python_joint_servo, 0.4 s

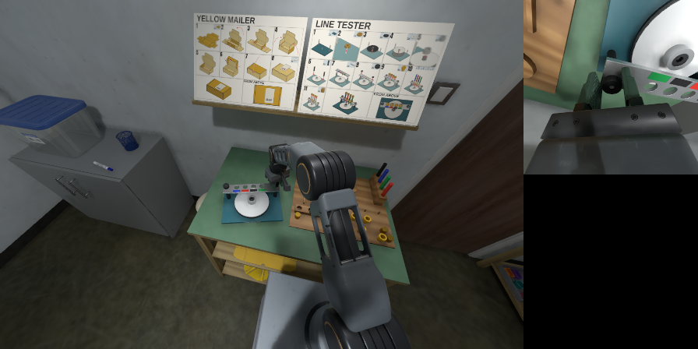R joints -26 50 79 0 51 164, 554 236 110, 0 0 -100, -66 75 0, 34. Torso joints 548. Base. Camera 17 184 774, 65 15 -74, 22 -98 0
arm.servo_j([-0.447, 0.880, 1.377, -0.003, 0.882, 2.865])
arm.gripper.move(0.034)
torso.move(0.548)
base.move(0.000, 0.000, 0.000)

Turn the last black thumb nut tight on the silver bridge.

arm.servo_j([-0.449, 0.879, 1.384, -0.006, 0.868, 2.249])
base.move(0.000, 0.000, 0.001)
